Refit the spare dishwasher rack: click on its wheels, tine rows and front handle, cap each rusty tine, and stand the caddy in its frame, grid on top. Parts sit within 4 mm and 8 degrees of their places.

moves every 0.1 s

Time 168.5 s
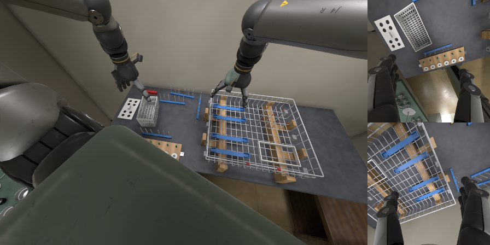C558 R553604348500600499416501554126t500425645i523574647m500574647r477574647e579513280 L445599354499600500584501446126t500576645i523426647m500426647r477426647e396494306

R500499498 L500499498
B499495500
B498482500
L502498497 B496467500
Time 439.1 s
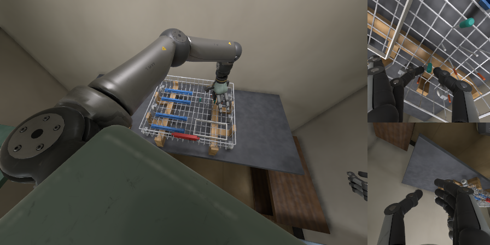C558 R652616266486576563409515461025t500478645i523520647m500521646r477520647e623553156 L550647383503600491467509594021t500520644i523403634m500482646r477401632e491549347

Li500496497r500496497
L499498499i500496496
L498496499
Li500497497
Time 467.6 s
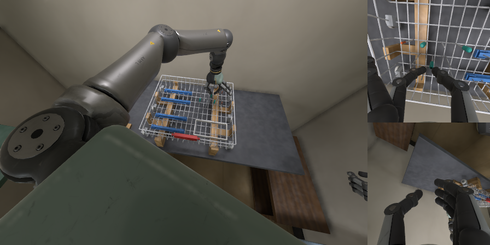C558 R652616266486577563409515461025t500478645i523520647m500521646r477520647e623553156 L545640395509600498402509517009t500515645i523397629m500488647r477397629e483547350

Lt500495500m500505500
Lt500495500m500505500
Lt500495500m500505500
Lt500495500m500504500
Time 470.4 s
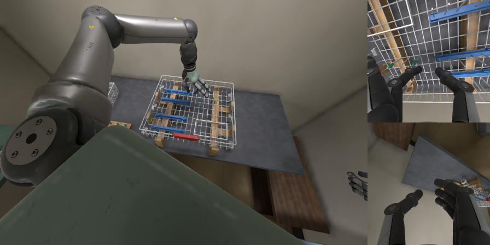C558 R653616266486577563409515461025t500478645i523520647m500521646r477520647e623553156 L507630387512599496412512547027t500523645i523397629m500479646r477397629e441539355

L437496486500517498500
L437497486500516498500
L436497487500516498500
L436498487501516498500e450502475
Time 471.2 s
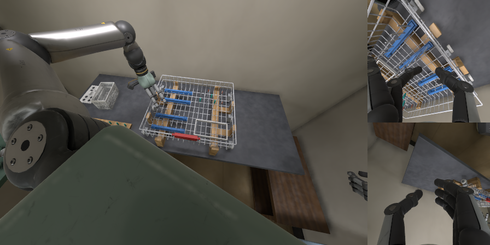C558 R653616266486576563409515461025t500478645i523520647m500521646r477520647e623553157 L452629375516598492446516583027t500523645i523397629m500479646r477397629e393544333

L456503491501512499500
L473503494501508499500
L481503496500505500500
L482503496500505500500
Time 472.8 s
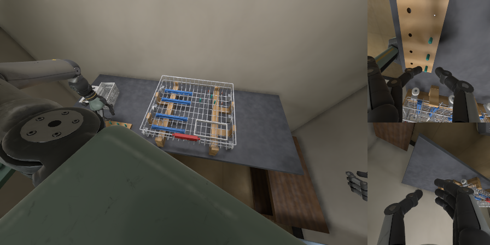C558 R653617266486577563409515461025t500478645i523520647m500521646r477520647e624553157 L382659361521597486513512598027t500523645i523397629m500479646r477397629e375548309

L469526493502510498500
L482518495
L492511497
L497505498
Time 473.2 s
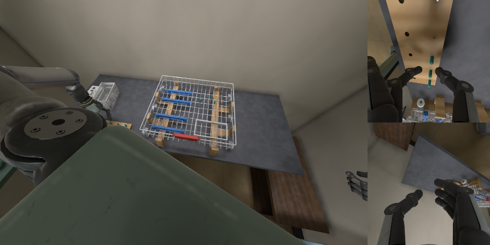C558 R653617266486577563409515461025t500478645i523520647m500521646r477520647e624553157 L374667359521597485520511597027t500523645i523397629m500479646r477397629e377550313

hold
L500499498
hold
hold
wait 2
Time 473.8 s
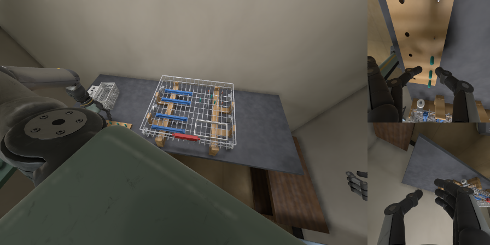C558 R653617266486577563409515461025t500478645i523520647m500521646r477520647e624553157 L374667359521597485520511597027t500523645i523397629m500479646r477397629e377550313

L501499499
L502499499
hold
hold
hold
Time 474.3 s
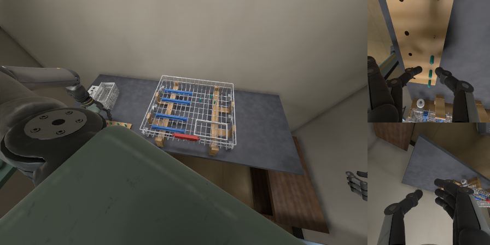C558 R653617266486577563409515461025t500478645i523520647m500521646r477520647e624553157 L375667359521597485520511597027t500523645i523397629m500479646r477397629e377550313

L498508499500501501500t500498500m500502500
L497515500t500496499i500501501m500506499r500501501
L498515500t500499500i500501500m500501500r500500501
L500511500501500500500t500497499m500504499
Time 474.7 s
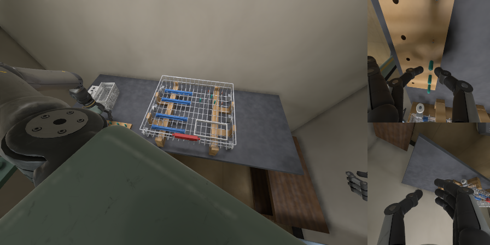C558 R653617266486577563409515461025t500478645i523520647m500521646r477520647e624553157 L374672360520597485520511597022t500521645i523398630m500482646r477397629e379552315

L500506499t500500501i500499499m500499500
Li500496496
Li500496496m500499501r500499499
hold
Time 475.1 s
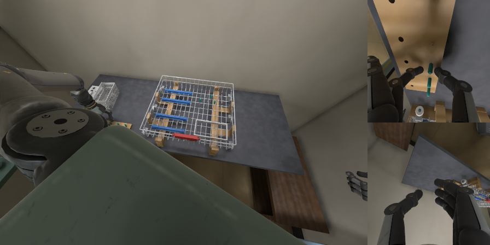C558 R653617266486577563409515461025t500478645i523520647m500521646r477520647e624553157 L374673360520597486520510597022t500521645i523400632m500481646r477399630e379552316

Li500496496
L499500499i500496496
Lt500497500i500497497m500502500r500499499
Lt500494500m500505500
Lt500494500i500497497m500505500
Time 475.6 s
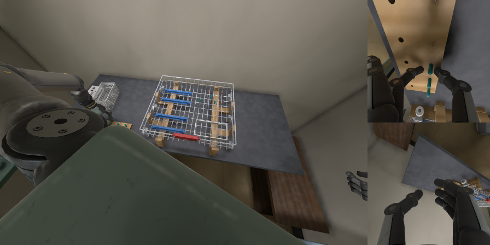C558 R653617266486577563409515461025t500478645i523520647m500521646r477520647e624553157 L374673360520597486520510597019t500519645i523401632m500483647r477399631e379552316

Lt500494500m500505500
Lt500494500m500505500
Lt500499499m500505500
Lm500505500
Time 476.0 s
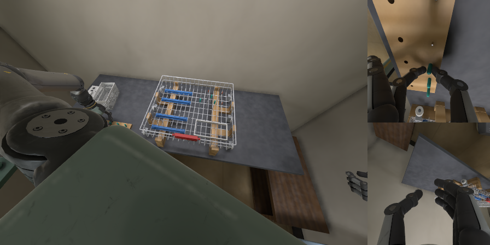C558 R653617266486577563409515461025t500478645i523520647m500521646r477520647e624553157 L374673360520597486520510597009t500515646i523401633m500488647r477399631e379552316

Lm500506500
Lm500503500
Lt500495499i500497497m500505498r500499499
Lt500491497i500500499m500508495r500502502
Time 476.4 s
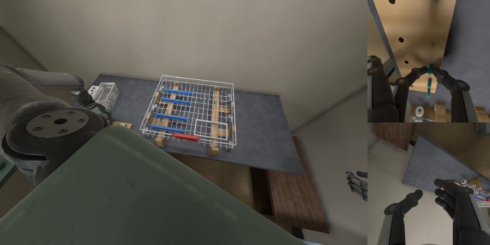C558 R653617266486577563409515461025t500478645i523520647m500521646r477520647e624553157 L374673360520597486520510597007t500516645i523401633m500491647r477399631e379552316

Li500504503r500506505
Lt500491497i500505504m500509496r500507506
Li500504503r500508506
Lt500494498i500502501m500507497
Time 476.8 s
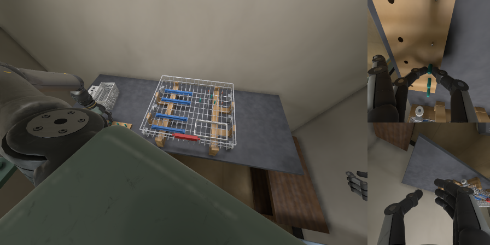C558 R653617266486577563409515461025t500478645i523520647m500521646r477520647e624553157 L374674360520597486520510597005t500514645i523408638m500491646r477407637e379552316

Lt500495499i500500499m500505498r500502501
Li500497498r500497498
hold
L499497499t500495498i500494496r500494496
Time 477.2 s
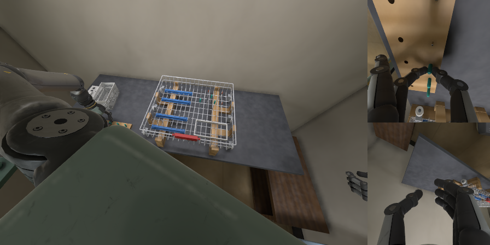C558 R653617266486577563409515461025t500478645i523520647m500521646r477520647e624553157 L374673360520597486520510597006t500514645i523410639m500491646r477410639e379552316

L499493499
L500487499
L501482499
L508478501500499500500
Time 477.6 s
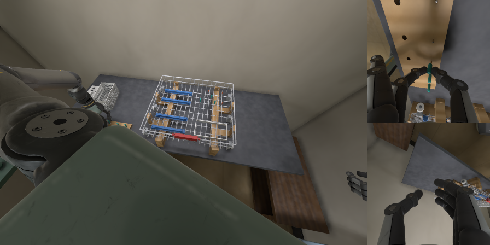C558 R653617266486577563409515461025t500478645i523520647m500521646r477520647e624553157 L374669360520597486520510597005t500514645i523407637m500491647r477406637e377550313

L517475504500498500500
L530470508500497500500e494497489
L541465510500496500500
L547463512500495500500t500495498m500508497
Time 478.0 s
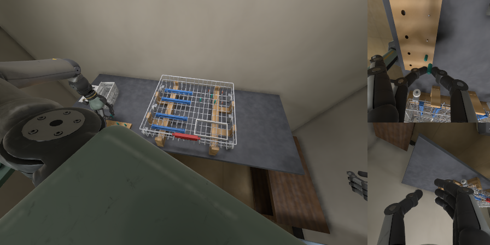C558 R653616266486577563409515461025t500478645i523520647m500521646r477520647e624553157 L387655363520597487516510598005t500514645i523406637m500491647r477406637e375547308

L549463513500495500500t500494498i500501500m500509497r500501501
L551466513499495500500t500493497i500502501m500510496r500502502
L553468513499495499500t500492497i500503502m500511495r500503502
L553472514500495499500i500507504m500512494r500504502
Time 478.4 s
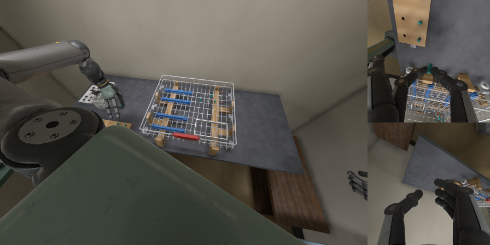C558 R653616266486577563409515461025t500478645i523520647m500521646r477520647e624553157 L409640370521597489508510599004t500513645i523408638m500491647r477408638e376547311

L554475514500495500500t500494498m500508497
L558479515500495500500t500495498i500505503m500507497r500499499
L559483515500495499500t500496498i500503501m500505498r500495497
L559487516500495499500t500496499i500501500r500493495
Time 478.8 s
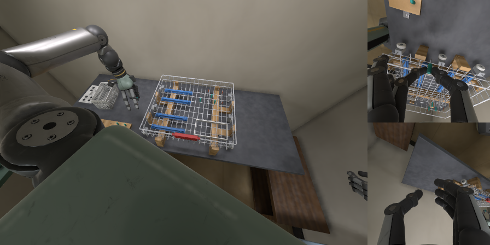C558 R653616266486577563409515461025t500478645i523520647m500521646r477520647e624553157 L434631377522597491500510600005t500513645i523415642m500491646r477414642e382549321

L559490516500495499500i500499499r500492495
L559494515500495499500i500497498e531504533
Re501496500 L560497515500494499500e536500534
Re501498500 L561499516500494499500e539494533
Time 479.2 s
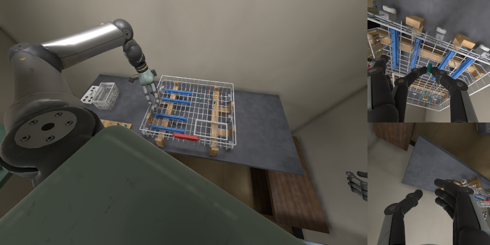C558 R653617266486577563409515461025t500478645i523520647m500521646r477520647e624553157 L461629384524597492492510599005t500513645i523414640m500491647r477409639e396552336

Re501500500 L559500515500495500500m500507497e542490531
L558499516500495500500i500499500r500497498e545492529
L560500516500495500500e550496527
L560502516501495499500t500496498m500506498
